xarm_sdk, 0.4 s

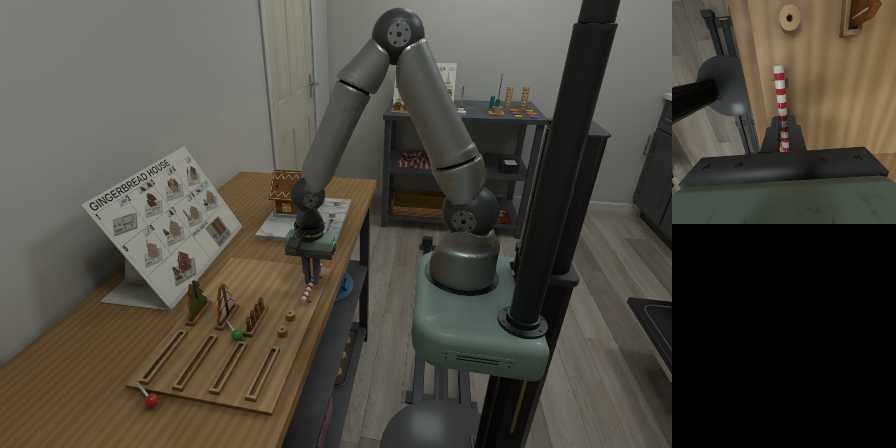R 388 39 38, 0 0 -100, 100 -1 0, 10. Base. Camera 141 827 620, 20 -86 -47, -98 -22 -2
arm.set_servo_cartesian([388.5, 38.9, 37.9, 179.9, -0.3, 89.3])
arm.set_gripper_position(81)
base.move(0.0, 0.0, 0.0)

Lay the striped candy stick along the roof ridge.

arm.set_servo_cartesian([409.5, -15.3, 65.6, 179.9, -0.3, 77.5])
arm.set_gripper_position(3)
base.move(0.0, -0.1, 0.0)
